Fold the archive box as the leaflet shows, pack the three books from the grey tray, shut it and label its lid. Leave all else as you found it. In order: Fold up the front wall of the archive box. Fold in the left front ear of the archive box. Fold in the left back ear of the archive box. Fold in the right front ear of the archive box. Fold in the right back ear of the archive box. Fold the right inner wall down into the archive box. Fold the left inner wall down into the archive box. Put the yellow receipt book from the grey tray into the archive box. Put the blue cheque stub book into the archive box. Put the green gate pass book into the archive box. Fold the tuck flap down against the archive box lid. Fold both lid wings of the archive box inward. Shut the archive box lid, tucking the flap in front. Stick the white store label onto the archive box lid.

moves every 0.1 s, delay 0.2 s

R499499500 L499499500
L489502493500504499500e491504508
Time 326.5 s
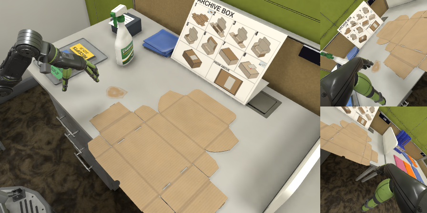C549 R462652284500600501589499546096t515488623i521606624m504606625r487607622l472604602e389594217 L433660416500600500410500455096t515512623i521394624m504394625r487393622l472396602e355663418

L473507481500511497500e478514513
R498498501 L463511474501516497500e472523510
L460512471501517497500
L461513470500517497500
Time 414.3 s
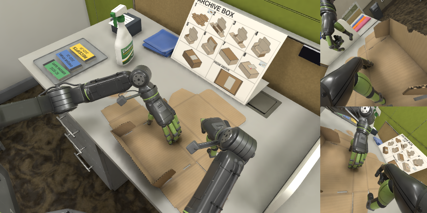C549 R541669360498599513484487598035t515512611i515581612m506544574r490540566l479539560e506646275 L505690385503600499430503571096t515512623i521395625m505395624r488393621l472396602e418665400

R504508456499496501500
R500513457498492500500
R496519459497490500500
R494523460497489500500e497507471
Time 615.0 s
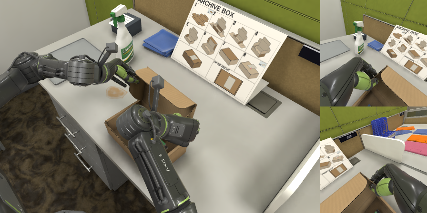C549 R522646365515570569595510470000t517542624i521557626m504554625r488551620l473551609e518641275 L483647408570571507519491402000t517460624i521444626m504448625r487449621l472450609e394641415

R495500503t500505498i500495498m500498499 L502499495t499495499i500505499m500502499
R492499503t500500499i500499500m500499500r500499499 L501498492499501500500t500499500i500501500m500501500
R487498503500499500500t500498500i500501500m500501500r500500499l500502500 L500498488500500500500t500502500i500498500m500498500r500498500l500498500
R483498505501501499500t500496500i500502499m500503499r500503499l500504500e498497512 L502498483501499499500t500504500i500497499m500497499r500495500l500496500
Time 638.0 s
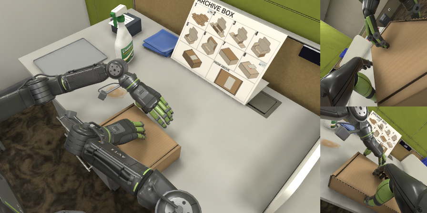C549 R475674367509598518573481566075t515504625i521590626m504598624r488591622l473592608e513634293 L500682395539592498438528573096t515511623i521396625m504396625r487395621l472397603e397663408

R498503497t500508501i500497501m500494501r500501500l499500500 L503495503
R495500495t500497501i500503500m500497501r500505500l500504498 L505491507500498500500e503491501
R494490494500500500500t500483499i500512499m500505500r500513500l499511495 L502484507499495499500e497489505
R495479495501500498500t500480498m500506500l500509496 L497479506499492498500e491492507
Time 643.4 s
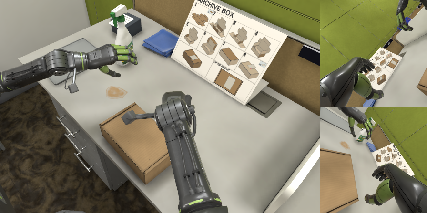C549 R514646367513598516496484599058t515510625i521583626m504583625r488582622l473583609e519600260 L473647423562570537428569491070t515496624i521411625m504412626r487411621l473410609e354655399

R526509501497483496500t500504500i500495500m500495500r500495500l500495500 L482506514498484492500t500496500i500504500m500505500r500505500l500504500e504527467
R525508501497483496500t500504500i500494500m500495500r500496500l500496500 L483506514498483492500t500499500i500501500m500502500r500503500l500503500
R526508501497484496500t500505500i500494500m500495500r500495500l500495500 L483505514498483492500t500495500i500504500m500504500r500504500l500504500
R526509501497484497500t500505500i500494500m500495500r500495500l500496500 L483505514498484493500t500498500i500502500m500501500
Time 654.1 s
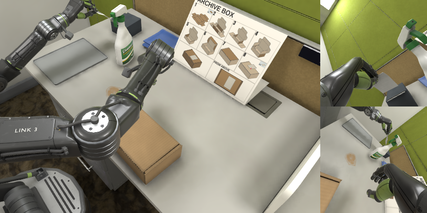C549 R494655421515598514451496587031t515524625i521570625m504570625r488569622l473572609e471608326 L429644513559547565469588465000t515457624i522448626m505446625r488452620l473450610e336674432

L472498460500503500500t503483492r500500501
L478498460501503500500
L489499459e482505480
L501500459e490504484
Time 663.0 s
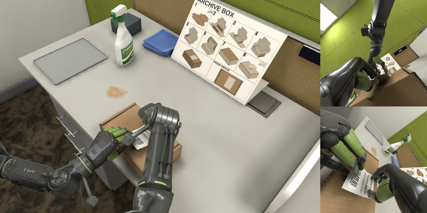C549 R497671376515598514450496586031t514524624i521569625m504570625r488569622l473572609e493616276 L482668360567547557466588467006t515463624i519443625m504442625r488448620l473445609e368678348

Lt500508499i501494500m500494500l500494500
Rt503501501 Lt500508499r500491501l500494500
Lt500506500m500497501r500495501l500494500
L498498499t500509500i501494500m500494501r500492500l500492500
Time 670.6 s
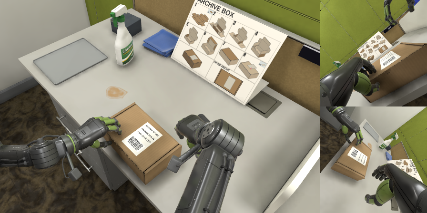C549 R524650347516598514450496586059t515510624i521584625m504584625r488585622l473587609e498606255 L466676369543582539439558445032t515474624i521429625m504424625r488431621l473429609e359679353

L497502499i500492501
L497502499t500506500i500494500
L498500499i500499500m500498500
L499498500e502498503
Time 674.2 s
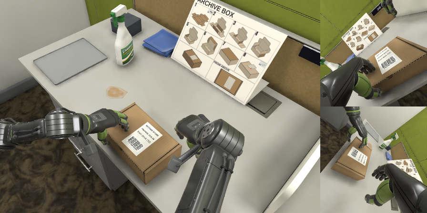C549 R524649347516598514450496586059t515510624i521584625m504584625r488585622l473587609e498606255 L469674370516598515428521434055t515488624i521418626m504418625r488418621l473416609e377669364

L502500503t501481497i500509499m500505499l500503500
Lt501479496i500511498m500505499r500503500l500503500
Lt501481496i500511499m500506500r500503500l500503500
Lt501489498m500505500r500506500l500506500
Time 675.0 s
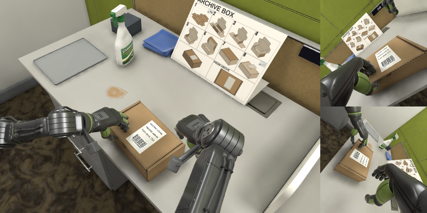C549 R524649347516598514450496586059t515510624i521584625m504584625r488585622l473587609e498606255 L470674371516598514428522434026t515469623i521429625m504429624r488429621l473428609e378668365

L497500499r500502500l500502500
L496499498t500508501i500497501m500496501r500496500l500494500
L496498498t500510501i500495501r500491500l500491500
L496497498m500496500l500492500
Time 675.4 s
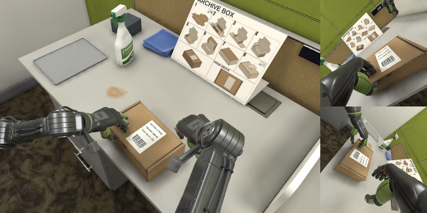C549 R525649347516598514450496586059t515510624i521584625m504584625r488585622l473587609e498606255 L470674371516598514428521434028t515472624i521430625m504428625r488433621l473431609e378668365

L495495497
L495494497
L495492497
L494490498
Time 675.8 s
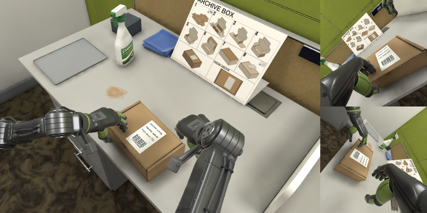C549 R525649347516598514450496586059t515510624i521584625m504584625r488585622l473587609e498606255 L468673370515598514428521434042t515482625i521425626m504424625r488424621l473422609e378668365

L492486499
L490484501t500502500i500497500m500498500r500497500l500498500
L486480504502500498500
L482477505504500495500t500505500i500495500m500496500r500495500l500496500
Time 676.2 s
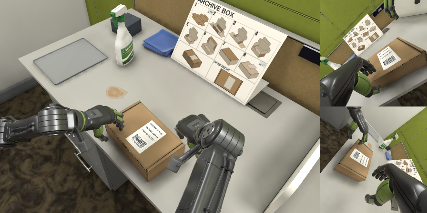C549 R525649347516598514450496586059t515510624i521584625m504584625r488585622l473587609e498606255 L466668369516598514427521435043t515482625i521425626m504424625r488424621l473422609e378668365

L479475506505500493500l500496500
L478473508507500493500t500505500i500496500m500496500r500496500l500495500
L477472509508500492500t500505500i500496500m500496500r500496500e485497515
L477474508507500492500l500497500
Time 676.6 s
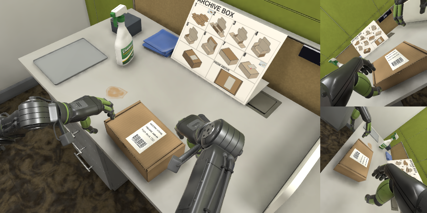C549 R524649347516598514450496586059t515510624i521584625m504584625r488585622l473587609e498606255 L458658372523595521429531436052t515486625i521420626m504419625r488419621l473417609e375668369

L485484505504500495500
hold
hold
hold
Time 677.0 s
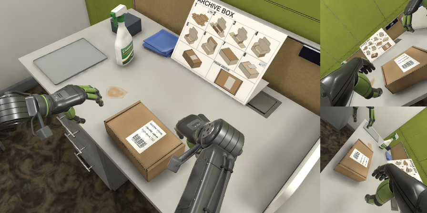C549 R524649347516598514450496586059t515510624i521584625m504584625r488585622l473587609e498606255 L451649375532590528433543439059t515491625i521416626m504416625r488416621l473413609e369667374

hold
hold
hold
hold
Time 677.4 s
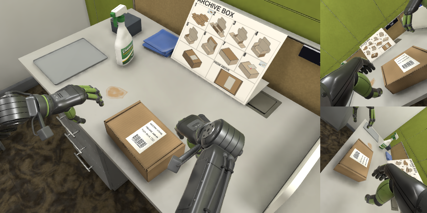C549 R525649347516598514450496586059t515510624i521584625m504584625r488585622l473587609e498606255 L451649375532591528433542439060t515491625i521416626m504416625r488416621l473413609e369667374

hold
hold
hold
hold
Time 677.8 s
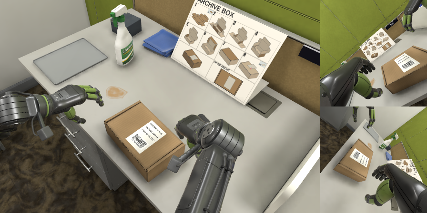C549 R525649347516598514450496586059t515510624i521584625m504584625r488585622l473587609e498606255 L451649375531591528433542439060t515491625i521416626m504416625r488416621l473413609e369667374

hold
hold
hold
hold
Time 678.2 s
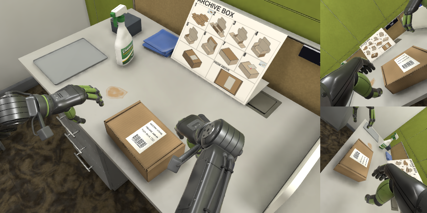C549 R525649347516598514450496586059t515510624i521584625m504584625r488585622l473587609e498606255 L451649375531591528433542439060t515491625i521416626m504416625r488416621l473413609e369667374

done
